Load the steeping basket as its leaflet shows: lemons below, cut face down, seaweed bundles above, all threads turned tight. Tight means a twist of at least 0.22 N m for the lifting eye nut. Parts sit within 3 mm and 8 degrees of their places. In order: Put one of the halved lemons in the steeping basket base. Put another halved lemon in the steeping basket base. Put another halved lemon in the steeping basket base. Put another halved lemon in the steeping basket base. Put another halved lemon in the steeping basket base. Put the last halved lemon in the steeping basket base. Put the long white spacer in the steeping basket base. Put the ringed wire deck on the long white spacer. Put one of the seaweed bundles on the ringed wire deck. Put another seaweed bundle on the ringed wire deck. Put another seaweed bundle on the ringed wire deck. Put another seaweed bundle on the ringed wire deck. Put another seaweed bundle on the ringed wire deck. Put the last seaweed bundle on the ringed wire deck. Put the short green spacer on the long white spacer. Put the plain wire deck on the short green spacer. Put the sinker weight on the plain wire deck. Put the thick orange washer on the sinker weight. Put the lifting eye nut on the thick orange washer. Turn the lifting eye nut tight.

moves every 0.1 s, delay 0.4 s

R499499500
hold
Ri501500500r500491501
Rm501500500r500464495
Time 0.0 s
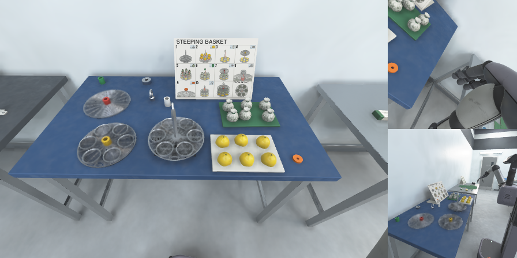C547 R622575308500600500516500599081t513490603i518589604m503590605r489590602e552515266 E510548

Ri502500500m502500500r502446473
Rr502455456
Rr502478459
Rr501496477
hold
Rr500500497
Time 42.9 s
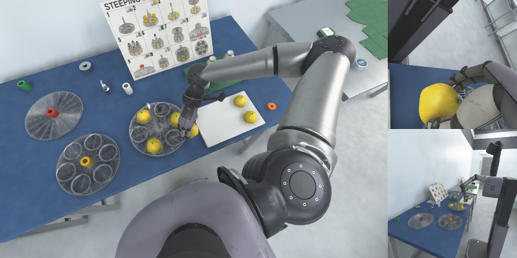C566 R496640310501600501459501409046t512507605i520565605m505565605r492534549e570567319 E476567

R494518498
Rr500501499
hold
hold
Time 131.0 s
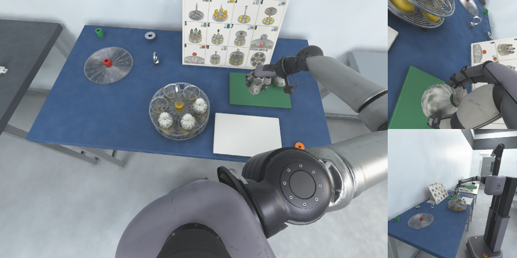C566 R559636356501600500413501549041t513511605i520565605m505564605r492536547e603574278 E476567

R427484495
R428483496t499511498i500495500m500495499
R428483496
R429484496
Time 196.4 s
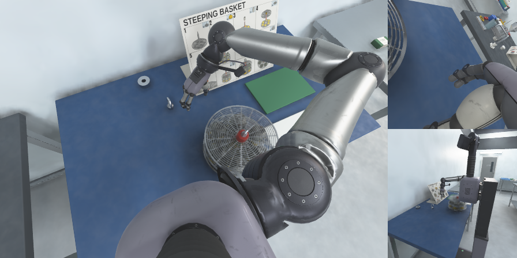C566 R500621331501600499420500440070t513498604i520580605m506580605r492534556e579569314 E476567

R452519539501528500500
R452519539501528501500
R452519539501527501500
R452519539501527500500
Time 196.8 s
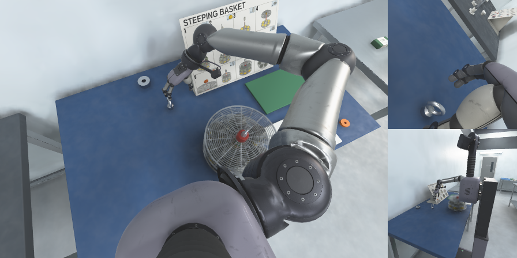C566 R487626341501600499407500462070t513498604i520580605m506580605r492534556e571570319 E476567

R452519538501528500500e450505512
R452519539501528500500
R453519538502528500500
R453518538502527500500
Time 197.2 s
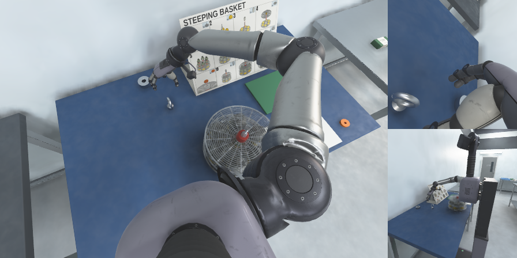C566 R472632353501600499400500490070t513498604i520580605m506580605r492534556e558572324 E476567

R454518537502526500500
R460515532502523500500
R467512526502519500500
R479507517501513500500
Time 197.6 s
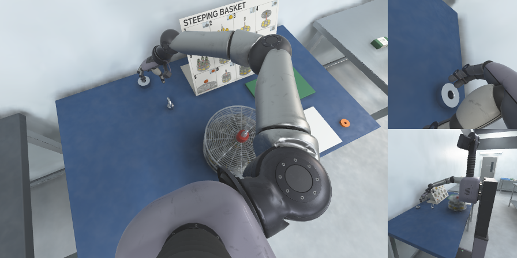C566 R458638365500600498402501519070t513498604i520580605m506580605r492534556e542573328 E476567

hold
hold
hold
hold
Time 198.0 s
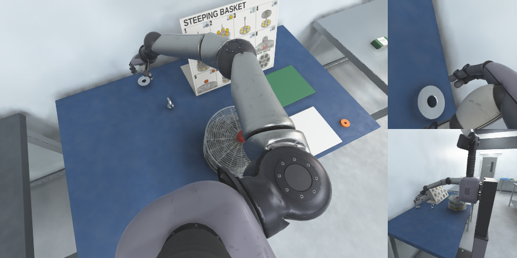C566 R445643375500600499410501543070t513498604i520580605m506580605r492534556e525576327 E476567

R499499499501500500500
hold
hold
R501507498
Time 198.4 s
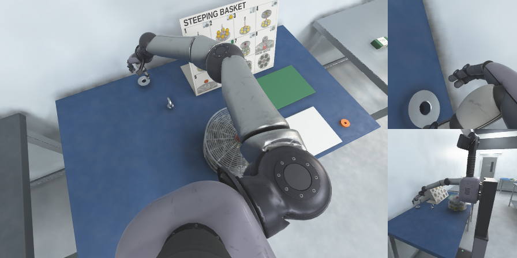C566 R442644377500600499413501549070t513498604i520580605m506580605r492534556e520577326 E476567

R502515498
R502524498
R502529498501500500500
R501529498
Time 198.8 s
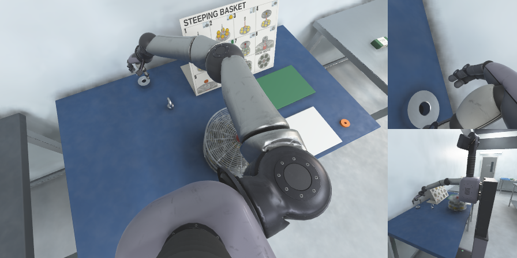C566 R442644378500600500413500549070t513498604i520580605m506580605r492534556e520577326 E476567

R501526498t500505500i500496500m499495500
R500519499t500506500i500495500
R500512499t500506500i500495500m500495500
Rt500506500i500495500m500495500
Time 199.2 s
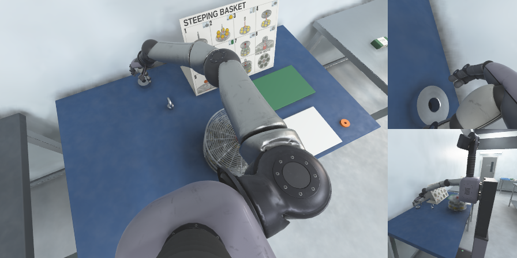C566 R443651377500600500413500549070t513498604i520580605m506580605r492534556e519580325 E476567

Rt500506500i500495500m500495500
Rt499506500i500495500m500495500
Rt499501500i500495500m500495500
Ri500499500m500500501
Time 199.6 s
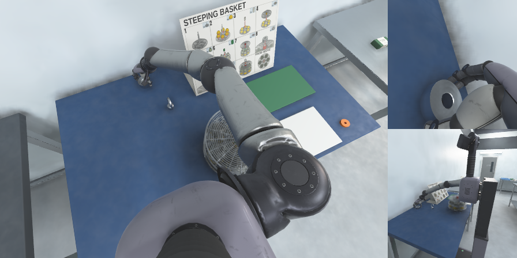C566 R443658377500600500413500549059t513504604i520575605m505575605r492534556e517585324 E476567

Rt501514499i500494500m500494499r500500499
Rt502529495i499488499m500488497r500500497
Rt503538490i499482497m500483495
Rt503536491
Rt504537490i498480497m500481495r500500498
Rr500500498
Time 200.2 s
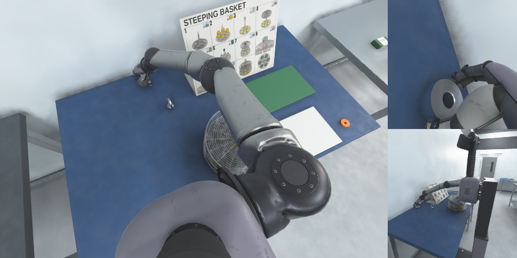C566 R443658377500600500413500549051t513507604i520571605m505571606r492534556e517585323 E476567

Rr500500498
R499499498t504537489r500500498
hold
R499497498r500500498
R499489498e506497502
R501479498500499501500e511489506
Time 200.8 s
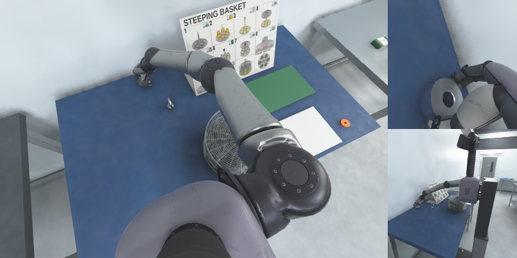C566 R443658377500600500413500549048t512509605i520569605m505569605r492534551e517585323 E476567

R510468492500496501500r500501498e528479510
R521462483500491500500
R534460471500485500500
R544463462500480500500
R550466456500476500500r500501500
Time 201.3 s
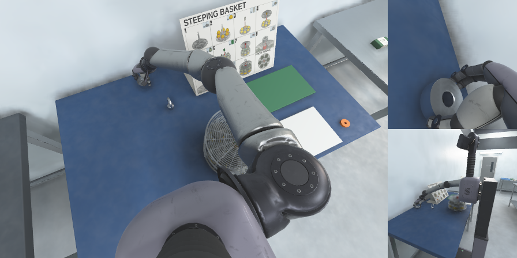C566 R443656377500600500413500549048t513509605i520570605m505569605r492534549e518585324 E476567

R553468453500475500500e573485494
R554469453499474500500
R554469453499474500500
R554469453499474500500
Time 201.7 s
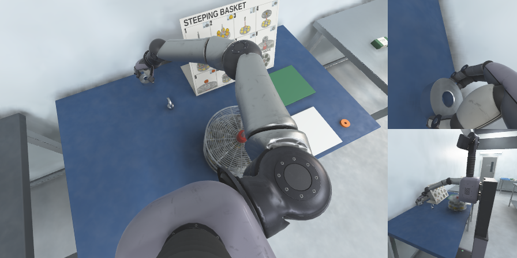C566 R451646371500600500407500538048t513509605i520570605m505569605r492535547e533575327 E476567

R553469453499474500500
R553469452499474500500
R553469453499474500500
R554470453499474500500
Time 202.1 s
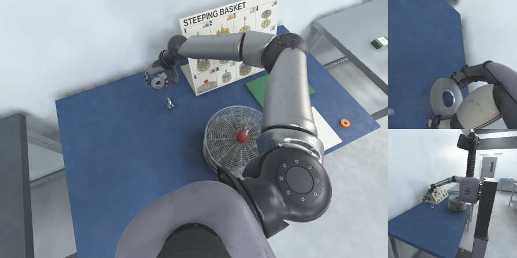C566 R467637358500600500401500512048t513509605i520570605m505569605r492536547e554571326 E476567

R554470453500474500500
R554470453500474500500
R553470453500474500500
R553470453499474499500
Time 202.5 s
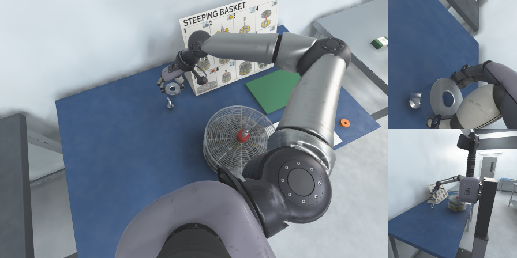C566 R484628344500600500401500486048t513509605i520570605m505569605r492536547e571568318 E476567

R553470453499473499500
R554470454499473499500
R554470454499474500500
R554470454499474500500
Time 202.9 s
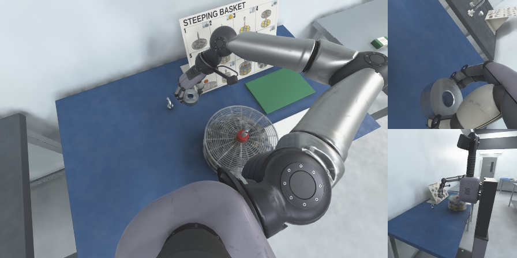C566 R500619331499600501408500460048t513509605i520570605m505569605r492536547e585568308 E476567

R553471454499474500500
R551472456499475499500e519509457
R547475459499477499500
R537486468499482499500
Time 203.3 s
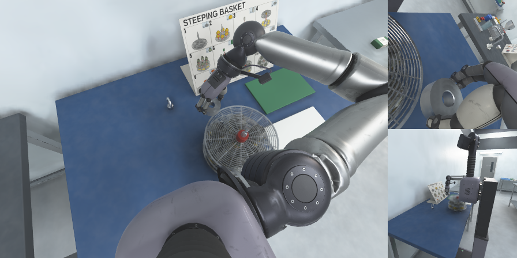C566 R517611317500600501423500437048t513509605i520570605m505569605r492536547e596569295 E476567

R525498478499487499500
R514504488
R506504494
hold
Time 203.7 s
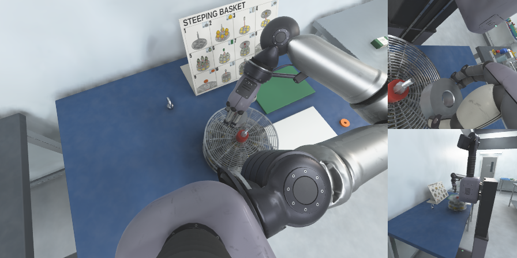C566 R535602303499600501444500417048t513509605i520570605m505569605r492536547e603573279 E476567

hold
hold
hold
R499504500
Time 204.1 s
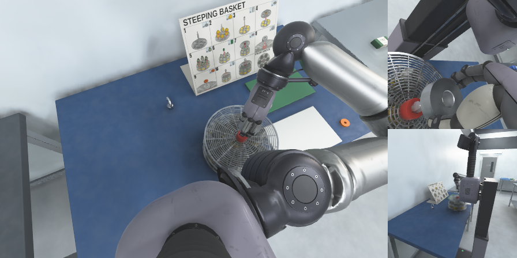C566 R540602299500600500451500413048t513509605i520570605m505569605r492536547e604574276 E476567

R498509501500500499500
R498513501
R498514500
R499516500
R499518499
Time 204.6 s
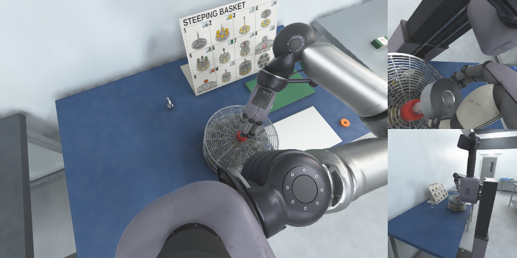C566 R540603298500600500451500413048t513509605i520570605m505569605r492536547e604574275 E476567

R499520500
R499520499
R499519500
R499517499
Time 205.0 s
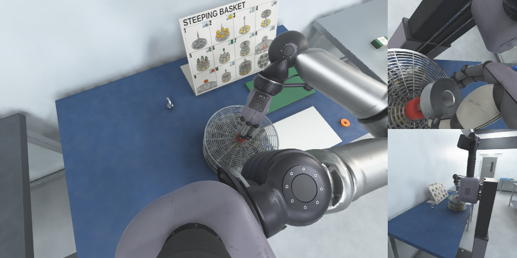C566 R540608299501600500451500413048t513509605i520570605m505569605r492536547e604574275 E476567

R499512499
R499507499
hold
hold
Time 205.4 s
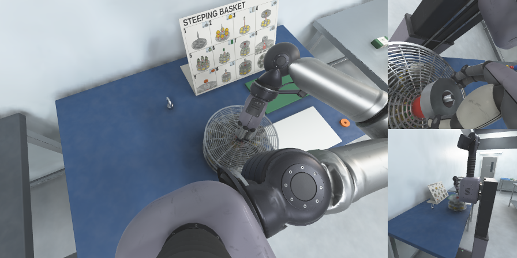C566 R540614299501600500451500413048t513509605i520570605m505569605r492536547e604574274 E476567

hold
R499500500t502528494i498485498m500486497
Rt501510499i499495499m500495499
Rt500499500i500501500m500501500
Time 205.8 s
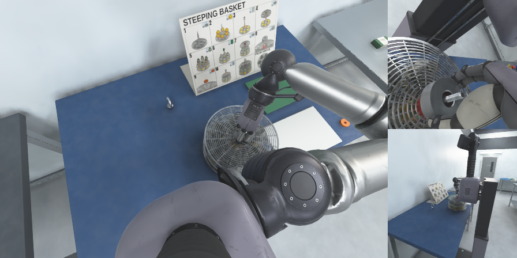C566 R540617299501600500451500413048t513509605i520570605m505569605r492536547e604574274 E476567

Rt500498500i500502500m500502500
Rt500497500i500503500m500503500
Rt500497500i500504500m500504500
Rt500492499i500508500m500509500r500499504
Rt499494500i500505500m500506500r500498505
Rt499497500i500501500m500502500r500498506
Rr500499505
Rt500502500
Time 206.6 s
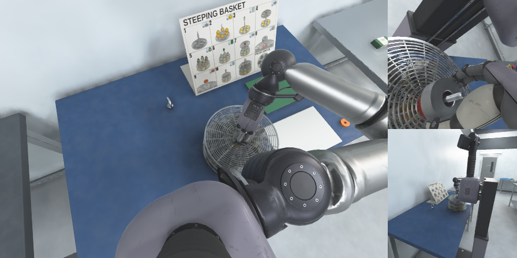C566 R540618299501600500451500413057t514505605i520574605m505574605r492536547e604574274 E476567

Rm500499500
hold
hold
R498491500
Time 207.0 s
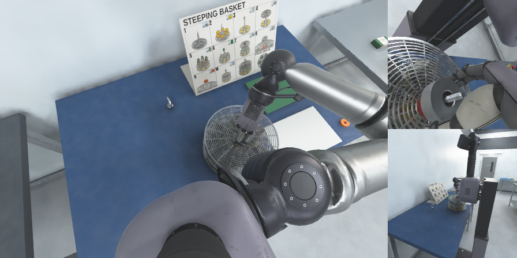C566 R540618299501600500451500413064t513500604i520577605m505578605r492533554e604574274 E476567

R499481501
R504471502500502500500
R513467503500504500500
R530479507500510500500
R545496510500514500500
R557511512500518500500
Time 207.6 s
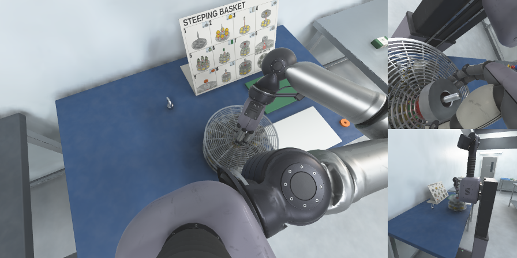C566 R540616299501600500451500413063t513502604i520577605m505577605r492534555e604574274 E476567

R562518513500519500500e502504456
R561521513500520499500e500495463
R557520512500519499500e500491471
R548517511500516499500
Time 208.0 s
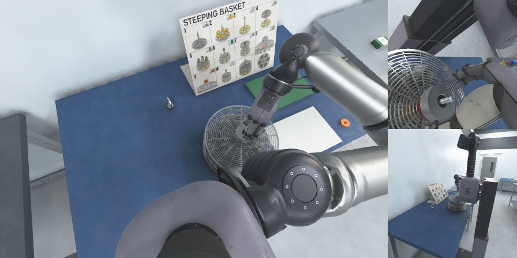C566 R547609301500600500444500417063t513502604i520577605m505577605r492534555e605576268 E476567

R537513508500512499500
R523508505
hold
hold
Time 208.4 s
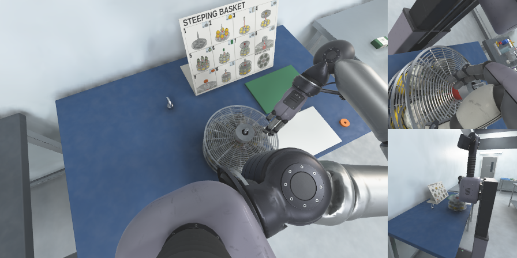C566 R565615305499600500429499430063t513502604i520577605m505577605r492534555e606576256 E476567

hold
hold
B500499500
B498493500
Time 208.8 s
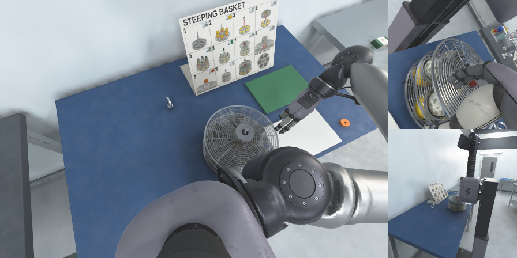C566 R575618307500600500422500438063t513502604i520577605m505577605r492534555e606575253 E476567

B496480500
B493465501
R504501501 B491452501
B489444501
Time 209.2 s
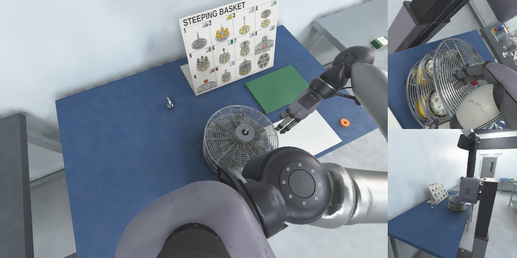C566 R575618307500600500422500438063t513502604i520577605m505577605r492534555e606575253 E476567

B488439501
B488438501
B489442501
B491449501
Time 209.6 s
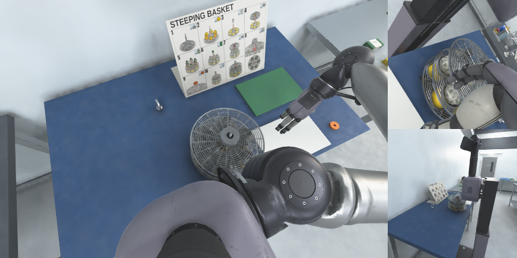C566 R575618307500600500422500438063t513502604i520577605m505577605r492534555e604575252 E476567

B492460501
B495473501
B497487500
hold
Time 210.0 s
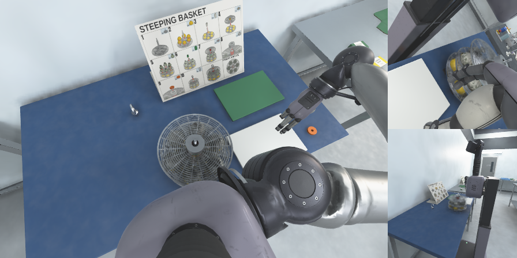C566 R575618307500600500422500438063t513502604i520577605m505577605r492534555e602575252 E476567

hold
hold
hold
hold
